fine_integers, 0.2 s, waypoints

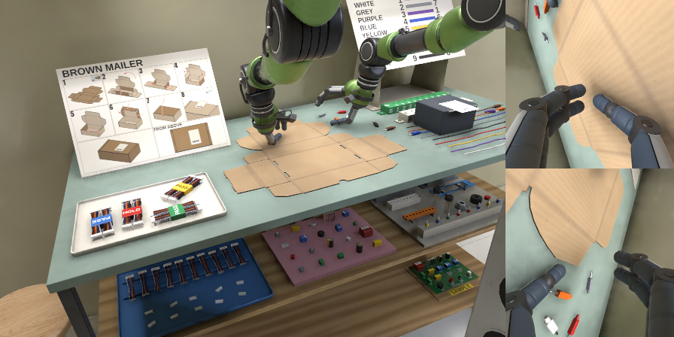R 674 -95 44, 62 52 -59, 45 38 81, 60, tips 0 -39 145, 12 38 146, -12 38 146. L 652 85 25, 54 -54 -64, -45 46 -76, 9, tips 0 13 145, 12 -14 146, -12 -14 146. Base. Camera -289 479 443, 84 -27 -47, -34 -94 -8
67432,-9454,4428,10539,22665,11573,5975,0,-3903,14488,1151,3783,14635,-1152,3782,14635,65180,8480,2476,-9888,23902,-11106,907,0,1263,14472,1151,-1354,14640,-1151,-1354,14640,0,0,0

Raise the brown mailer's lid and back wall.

68291,-8097,5097,10544,22675,11511,6004,0,-3871,14579,1152,3867,14686,-1151,3867,14686,65128,8483,1867,-9902,23912,-11117,2939,0,3271,14977,1151,-1364,14652,-1151,-1364,14653,39,3,-3
